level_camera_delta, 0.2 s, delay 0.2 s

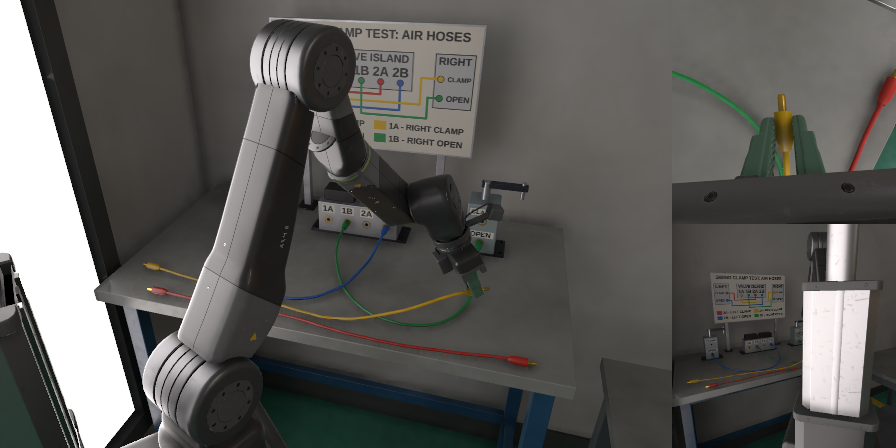R 255 624 852, 41 91 10, 23 0 -97, 15. Base. Camera 1562, -1 49 87, 100 2 0

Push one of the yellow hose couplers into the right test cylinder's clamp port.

R513475548500465500486
